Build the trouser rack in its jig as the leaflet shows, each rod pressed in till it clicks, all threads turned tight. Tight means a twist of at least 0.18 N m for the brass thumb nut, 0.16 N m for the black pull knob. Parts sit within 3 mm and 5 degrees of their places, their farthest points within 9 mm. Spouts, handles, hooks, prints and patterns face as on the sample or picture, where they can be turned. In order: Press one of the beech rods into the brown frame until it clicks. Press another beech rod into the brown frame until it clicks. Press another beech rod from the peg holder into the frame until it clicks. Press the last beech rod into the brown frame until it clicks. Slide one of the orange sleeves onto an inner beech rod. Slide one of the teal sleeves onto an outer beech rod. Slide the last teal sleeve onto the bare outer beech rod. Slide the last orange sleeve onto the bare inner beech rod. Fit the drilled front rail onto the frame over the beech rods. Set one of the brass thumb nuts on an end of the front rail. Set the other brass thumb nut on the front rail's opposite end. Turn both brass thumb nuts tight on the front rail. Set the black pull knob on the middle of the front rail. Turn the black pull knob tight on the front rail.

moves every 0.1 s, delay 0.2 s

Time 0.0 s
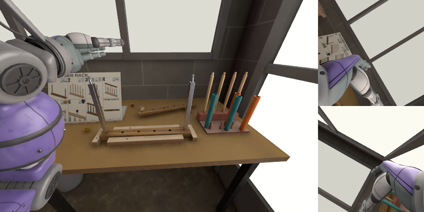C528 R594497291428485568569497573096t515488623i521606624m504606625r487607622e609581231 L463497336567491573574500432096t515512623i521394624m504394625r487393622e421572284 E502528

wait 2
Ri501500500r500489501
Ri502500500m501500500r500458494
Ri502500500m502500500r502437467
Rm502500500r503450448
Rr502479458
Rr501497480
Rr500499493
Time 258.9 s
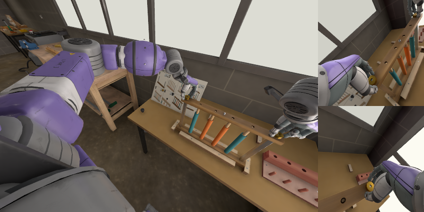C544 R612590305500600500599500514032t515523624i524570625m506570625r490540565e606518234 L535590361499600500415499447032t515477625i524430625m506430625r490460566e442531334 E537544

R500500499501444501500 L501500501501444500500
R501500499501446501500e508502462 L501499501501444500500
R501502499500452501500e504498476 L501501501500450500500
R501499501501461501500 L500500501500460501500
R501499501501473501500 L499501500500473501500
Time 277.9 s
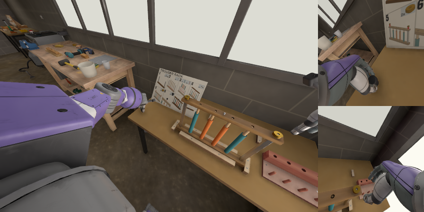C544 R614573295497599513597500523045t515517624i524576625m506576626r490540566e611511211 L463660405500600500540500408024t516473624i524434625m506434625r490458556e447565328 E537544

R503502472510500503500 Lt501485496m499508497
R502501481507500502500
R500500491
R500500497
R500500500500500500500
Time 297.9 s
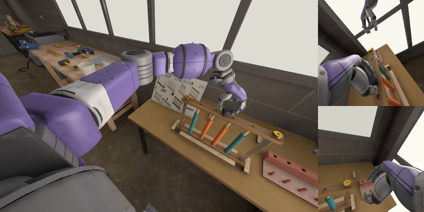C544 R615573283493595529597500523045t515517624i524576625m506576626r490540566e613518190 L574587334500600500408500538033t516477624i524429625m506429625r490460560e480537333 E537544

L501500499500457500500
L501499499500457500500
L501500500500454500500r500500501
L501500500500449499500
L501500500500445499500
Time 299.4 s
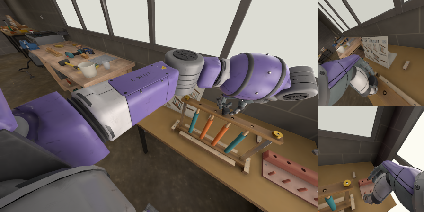C544 R615573283493595529597500523045t515517624i524576625m506576626r490540566e613518190 L575587334500600500555500416029t515475624i524432625m506431625r490460566e514533314 E537544

L499500501500542500500t501485496i499507498m500506498
L499501501500550500500t500485496m500506498r500500497
L499500501499554500500t500484495i499508498m500507498r500500497e456491529
L499500501499555500500i499508498r500500497
L499500501499556500500m500507498r500500497
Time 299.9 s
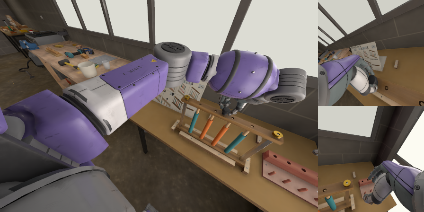C544 R615573283493595529597500523045t515517624i524576625m506576626r490540566e613518190 L574587334500600501511501401025t516473624i523433625m506433624r490460563e503530323 E537544

L499500501500554500500t499484496r500500497e457499517
L499500501500555500500
L499500501500552499500t498484496r500499498
L499500501499547499500e479500506
L499500501499544500500t498487497i499507499m500506498r500499498
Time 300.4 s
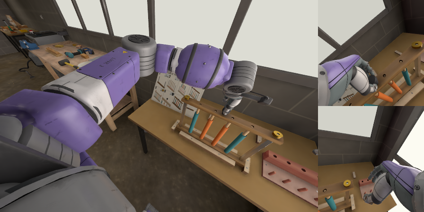C544 R615573283493595529597500523045t515517624i524576625m506576626r490540566e613518190 L574587334499600500418499443024t516472624i523433625m506433624r490460558e479530334 E537544

L500500501500542500500t498489497i500506499m500506498r500499499
L500500501500542499500t498491498i500505499m500505499
L500500501499540499500t499495498i500502499m500503499
L500500501499534499500t500499500i499500500m500501500
L500500501500520500500t501500500i499499500m500499500r500501500
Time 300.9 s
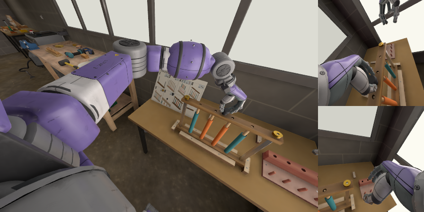C544 R615573283493595529597500523045t515517624i524576625m506576626r490540566e613518190 L574587334500600500401500517025t515472624i524433625m506433625r490458556e478535334 E537544

L500500500500498500500t500501500i500498500m500498500e499496501
L500500500500478500500t499502500i500498500m500498500
L500500500500465500500t499502500i500497500m500497500
L500500500500460500500t500502500
L500500500500458500500t500503500i500499500m500499500r500500502
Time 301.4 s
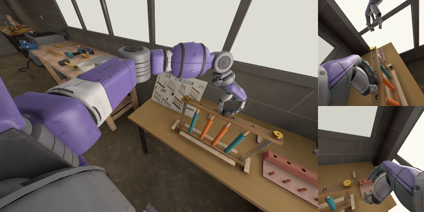C544 R615573283493595529597500523045t515517624i524576625m506576626r490540566e613518190 L574587334500600500404500527029t516475624i524431625m506431625r490459557e478535334 E537544

L501500499500458500500r500501505
L501500499500455500500m500499500r500500507
L501500500500451500500r500501506
L501499500500447500500i500499500r500500504
L501499500501446500500
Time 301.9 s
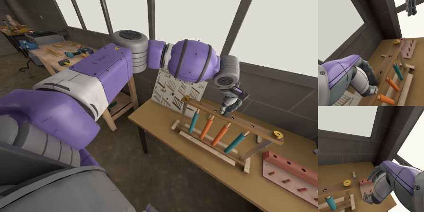C544 R615573283493595529597500523045t515517624i524576625m506576626r490540566e613518190 L574587334499600500416499446034t515478624i524429625m506428625r490460562e481526333 E537544

L501500500501445500500r500500501
L500501500500446500500r500500501e544504478
L500501500500444500500
L500500500500445501500
L500501498500450501500t500496500i500504500m500504500
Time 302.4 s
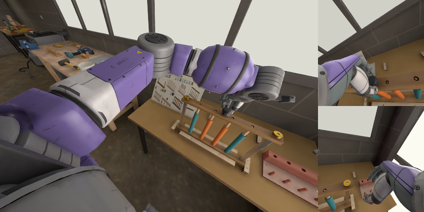C544 R615573283493595529597500523045t515517624i524576625m506576626r490540566e613518190 L574587334501600500496500400035t515478624i524428625m506428625r490460566e502528324 E537544

L500501498500460501500e531507473
L499501499500476500500t500496500i500504500m500504500
L499500500500501500500t500496500i500501500m500501500
L499500500500523500500t501490498i500503499m500503499r500500498
L500500501500540500500t501484495i499507498m500506497r500500497
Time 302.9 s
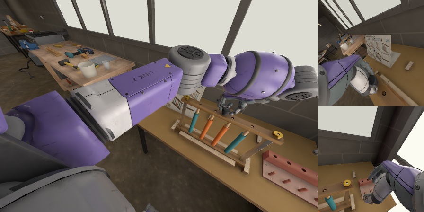C544 R615573283493595529597500523045t515517624i524576625m506576626r490540566e613518190 L574587334500600500559500419028t515475624i524432625m506432625r490460566e513531314 E537544

L499500501499550500500t500484495r500500497e462488528
L499500501499554501500t500483495i499508498m500508498r500500497
L499500501500555500500r500500497
L499500501500554500500r500500497e455496523
L499500501500555500500m500506498r500500497
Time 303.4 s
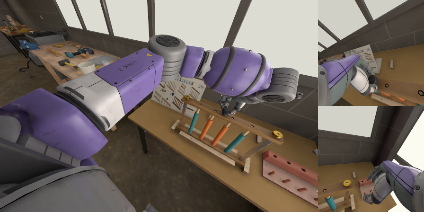C544 R615573283493595529597500523045t515517624i524576625m506576626r490540566e613518190 L575587334499600500485500401024t516473624i523433625m506434624r490460562e496527327 E537544

L499500501499554500500t499485496i499506499r500499497
L499500501499552499500t498486496i499505499m500505498e467503511
L499500501500548499500t498488497r500499498e477498507
L499500501500544499500t498490498i500505499m500504499r500499499
L500500501500543500500
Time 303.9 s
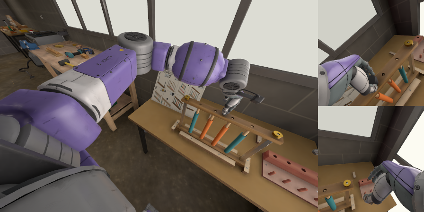C544 R615573283493595529597500523045t515517624i524576625m506576626r490540566e613518190 L574587334499600500415499447024t516473624i524433625m506433625r490459558e480527334 E537544

L500500501499542500500t498491498i499504499r499499499
L500500501499540499500t499494498i499503499m500503499r500499499
L500500501499535499500t500498500i500501500m500501500r501500500
L500500501500528499500t500501500i501500500m500499500r501501501
L500500500500518500500t500501500i500499500m500499500r500501501
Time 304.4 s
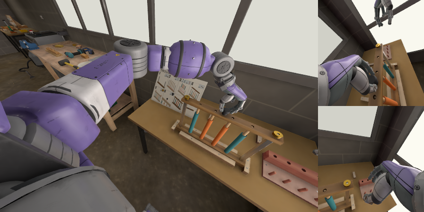C544 R615573283493595529597500523045t515517624i524576625m506576626r490540566e613518190 L574587334500600500403500525025t516473624i524432625m506433625r490457556e479534334 E537544

Lt499502500i500498500m500498500
Lt499502500i500498500m500497500
Lt500503500i500497500m500497500
L500500500500498500500t500503500i500499500r500500501
L501500500500489500500r500501505
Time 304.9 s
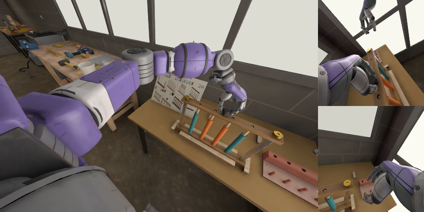C544 R615573283493595529597500523045t515517624i524576625m506576626r490540566e613518190 L574587334500600500411500545030t516475624i524430625m506430625r490458557e482537333 E537544

L501500500500478500500r500501505
L500500500500468500500i500499500r500501506
L499500500500462500500r500500504
L500500499500459500500r500500503
L501500499500458500500t499500500r500500502
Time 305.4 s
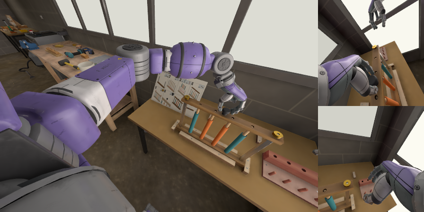C544 R615573283493595529597500523045t515517624i524576625m506576626r490540566e613518190 L574587334499600500402499518034t516478624i524429625m506428625r490460562e478533334 E537544

L501500499500456500500
L501500500500452500500
L501499500500448499500
L501500500501447499500
L501500500501446500500e541500483
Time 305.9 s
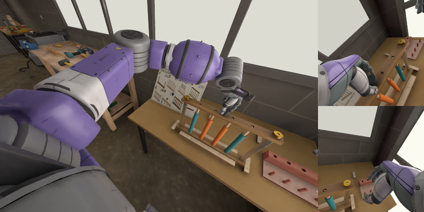C544 R615573283493595529597500523045t515517624i524576625m506576626r490540566e613518190 L574587334499600499423499437035t515478624i524428625m506428625r490460566e483526332 E537544

L501500500500445501500
L500500500500445501500
L500501499500446501500e543508472
L500501499500446501500t500498500i500502500m500502500
L500500499500455501500t500495500i500505500m500505500
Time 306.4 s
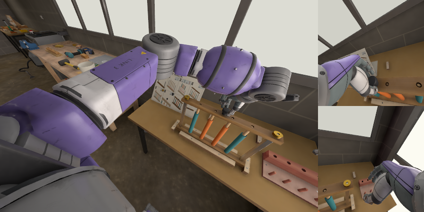C544 R615573283493595529597500523045t515517624i524576625m506576626r490540566e613518190 L574587334500600500497500400035t515478624i524428625m506428625r490460566e500528325 E537544

L499501498500468500500t500496500
L499501499500491500500t501496499i499501499m500501499
L499500500500514500500t501491498i499502499m500503499r500500498
L500500501500535500500t502486496i499505499m500506498r500500497e475489522
L499500501500547500500t501485496i499507499
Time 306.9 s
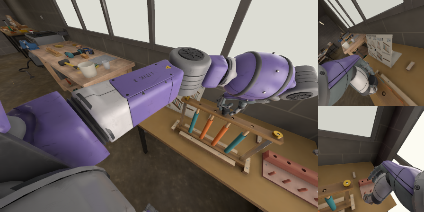C544 R615573283493595529597500523045t515517624i524576625m506576626r490540566e613518190 L574587334500600500558500419028t515474624i524432625m506432625r490460566e514532314 E537544

L499500501499553500500t500485496m500506498r500500497
L499500501499556500500t500483495i499508498m500508497r500500497e455491527
L499500501500556500500
L499500500500557500500m500507498r500500497
L500500500499556500500t499484496e459501517
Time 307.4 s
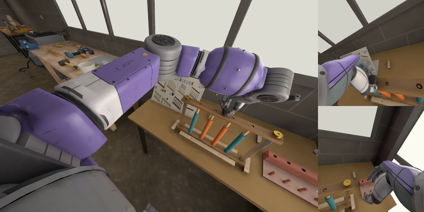C544 R615573283493595529597500523045t515517624i524576625m506576626r490540566e613518190 L575587334500600500473500404024t516472624i523433625m506433624r490460561e492526329 E537544

L500500501499554500500t499485496r500499497
L500500501500550499500e474499508
L500500501500545499500t499487497i500506499m500505498
L500500501500542499500t499489497i500505499r499499499
L500500501499541499500t498490498i500504499m500504499
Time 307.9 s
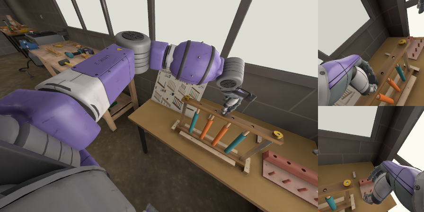C544 R615573283493595529597500523045t515517624i524576625m506576626r490540566e613518190 L574587334499600500406500465024t515472624i523433625m506433625r490459557e477527334 E537544

L500500501499540500500t499492498r500499499
L501500501500538500500t499496499i500502499m500502499e513526496
L501500500500534499500t500500499i500501500m500501500r500501501
L500500500t500501500i500499500m500499500r500501501
L500500500500496500500t500501500i500498500m500498500
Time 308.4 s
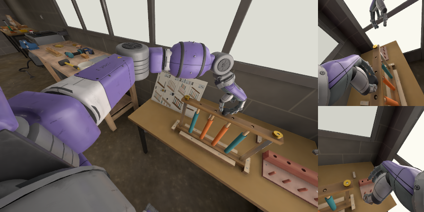C544 R615573283493595529597500523045t515517624i524576625m506576626r490540566e613518190 L574587334499600500404499528025t515473624i524433625m506433625r490457556e479535334 E537544

L500500500500476501500t499501500i500497500m500497500
L499500500501464500500t500502500i500497500m500497500
L499500500501459500500t500502500i500499500
L500500499500457500500t500502500i500499500r500501503
L501499499499457499500t500502500r500501505
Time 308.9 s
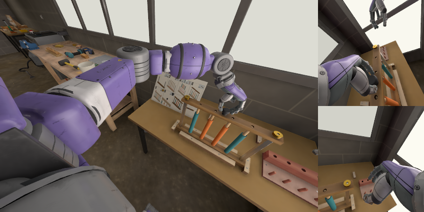C544 R615573283493595529597500523045t515517624i524576625m506576626r490540566e613518190 L574587334499600500401499516031t515476624i524430625m506430625r490458557e478535334 E537544

L501499499500454499500m501499500r500501506
L501500500500450500500r500500505
L501500501500447500500r500500504
L501500500500445500500e540497485
L501500500500444500500
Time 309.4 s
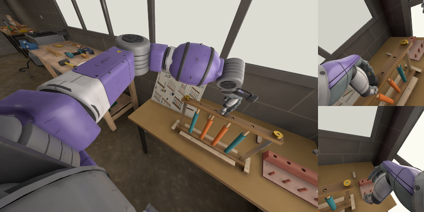C544 R615573283493595529597500523045t515517624i524576625m506576626r490540566e613518190 L574587334500600500427500432035t515478624i524429625m507428625r490460564e484529332 E537544

L501499500501444501500
L500501500500444501500e547506473
L500500500500444501500
L500500499500449501500t500496500i499504500m500505500
L499501498500460501500
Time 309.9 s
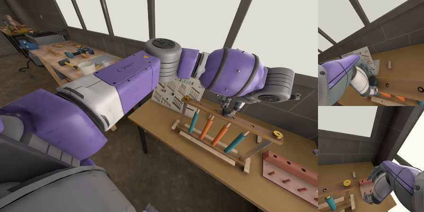C544 R615573283493595529597500523045t515517624i524576625m506576626r490540566e613518190 L574587335501600500516500401035t515478624i524429625m507428625r490460566e506530321 E537544

L499501498500478500500t500496500
L499501500500502500500t500496500m500501500
L500500501500525500500t501490498i500503499m499503498r500500498e482493516
L500500501500542500500t502484495i499506498m499507497r500500497
L499501501500551500500t501484495i499507498
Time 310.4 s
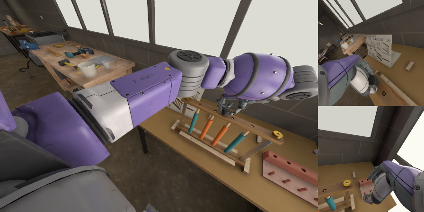C544 R615573283493595529597500523045t515517624i524576625m506576626r490540566e613518190 L574587334500600500556500417027t515475624i523432625m507432625r490460566e513533314 E537544

L499501501500555500500t500483496i499507499m500508498r500500497e456490530
L499500501500556500500t499484496r500500497
L498500501499555501500
L499501501499555501500t498486496m500506498r500499497e457499518
L499501501500556500500t497489497i500504499m500504499
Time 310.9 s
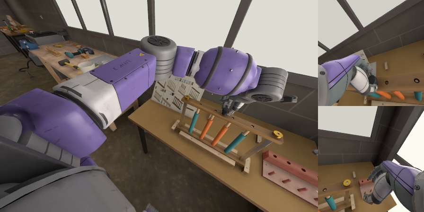C544 R615573283493595529597500523045t515517624i524576625m506576626r490540566e613518190 L575587334500600500463500407024t517473624i523434625m506434625r490460561e490528330 E537544

L498501501500552499500t497492498i500503499m501503499r500499497
L499501501499549499500t497493498i500502499m501502499e478501506
L499501502499545500500t497495499r500499498
L500500502500542500500
L500500502500541499500t498491497i499505499m500506498
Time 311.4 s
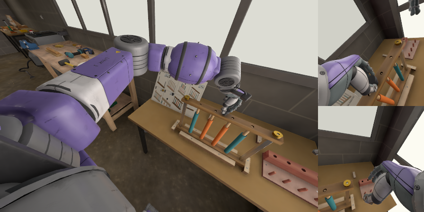C544 R615573283493595529597500523045t515517624i524576625m506576626r490540566e613518190 L574587334499600500406499466025t516473624i524433625m506433625r490458557e477529334 E537544

L500500502500540499500t498492498i499504499m500504499
L500500501499536499500t500498500i500501500m500501500
L500500501499529500500t500501500i500499500m500499500
L500500501500517500500t500502500i500498500m500498500
Lt499502500i500498500m500498500
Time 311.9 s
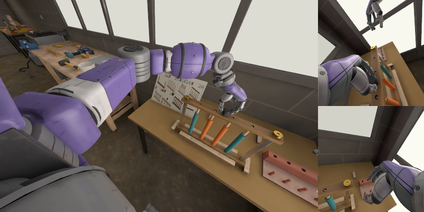C544 R615573283493595529597500523045t515517624i524576625m506576626r490540566e613518190 L574587334500600500406500535025t516473624i524433625m507433625r490458556e480536334 E537544

Lt499503500i500498500m500497500
Lm500498500
L500501500499497500500i500499500r500501501
L500501499500488500500t500501500r500501505
L500501500500477500500t500501500i500499500m500499500r500501505
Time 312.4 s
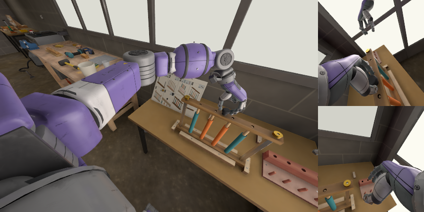C544 R615573283493595529597500523045t515517624i524576625m506576626r490540566e613518190 L574587334500600500412500548032t516477624i524430625m507429625r490458556e483538333 E537544

L500500500500467500500r500501506
L500500499500462500500r500501505
L500500498500460500500t499501500r500501504
L500500499500457500500
L501500499500455500500r500500501
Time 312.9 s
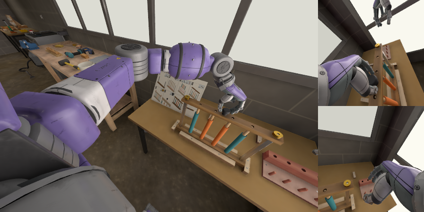C544 R615573283493595529597500523045t515517624i524576625m506576626r490540566e613518190 L574587334499600500400499507034t516478624i524429625m507428625r490460563e477533334 E537544

L501500500500452499500
L501500500500448499500
L501500500500446500500
L501500500500444500500e543500483
L501500500501445500500
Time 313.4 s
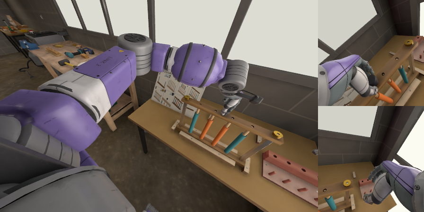C544 R615573283493595529597500523045t515517624i524576625m506576626r490540566e613518190 L574587334500600499434500425035t515478624i524429625m507428625r490460566e486528331 E537544

L500500500501444501500
L500500500500444501500e547508471
L500500499499446501500t500498500i500501500m500502500
L500501499499454501500t500495500i500504500m500504500
L499501498500467501500m500504500
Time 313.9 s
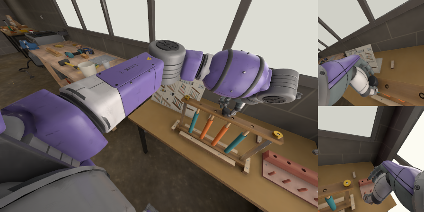C544 R615573283493595529597500523045t515517624i524576625m506576626r490540566e613518190 L574587334501600500525500403035t515478624i524429625m507428625r490460566e509531319 E537544

L499501499500491500500t500501500i500499500m499500500
L499500500500514500500t501496499i499500500m499501499e490495509
L500500501500534500500t501489497i499504499m500505498r500500497
L500500501500547500500t502482495i499509498m500509497
L499501500500553500500m500507498r500500497e458490531
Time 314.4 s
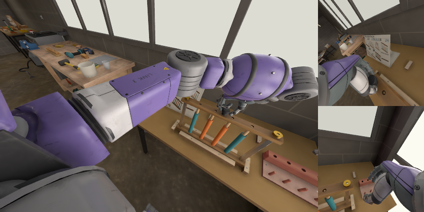C544 R615573283493595529597500523045t515517624i524576625m506576626r490540566e613518190 L574587334500600500546500411028t515474624i523431625m506432624r490460566e510532318 E537544

L499500500500555500500m500507498r500500497
L499500501499553500500t500484496
L499500501499554500500r500500497e456497520
L499500501499554500500r500499497
L499500501500553500500
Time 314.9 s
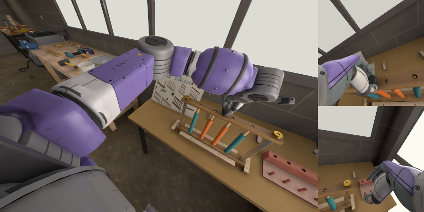C544 R615573283493595529597500523045t515517624i524576625m506576626r490540566e613518190 L574587334500600500456500410024t516472624i524433624m506433624r490460560e488528331 E537544

L500501501500551499500e472501509
L500501501499547499500r500499498
L500500501499544499500
L500500501499543500500
L500500501500542499500t499487496i499505499m500506498r500499499
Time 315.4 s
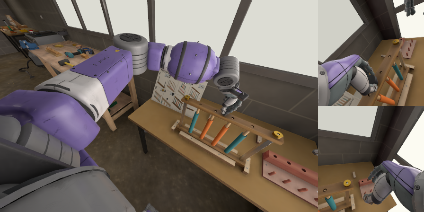C544 R615573283493595529597500523045t515517624i524576625m506576626r490540566e613518190 L574587334499600500405499470024t516472624i524433625m506433624r490459557e477528334 E537544

L500500500500537499500t500495499i500502500m500503500r500499500
L500500500500530499500t500501500i500499500m500499500r500500501
L501500500500511500500t500501500r500501501
L501501500500489500500t500501500i500498500m500498500
L500500500501472501500t500501500i500498500m500497500
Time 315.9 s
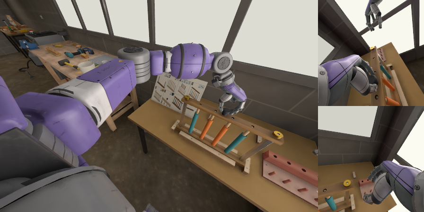C544 R615573283493595529597500523045t515517624i524576625m506576626r490540566e613518190 L574587334500600499408501538027t517474624i524432625m506432625r490457557e480537333 E537544

L499500500501463500500t500501500m500498500
L500500499500459500500i500501500
L500500499500456500500t500502500i500501500r500501502
L501500500500456500500i499500500
L501500500500453499500i500499500
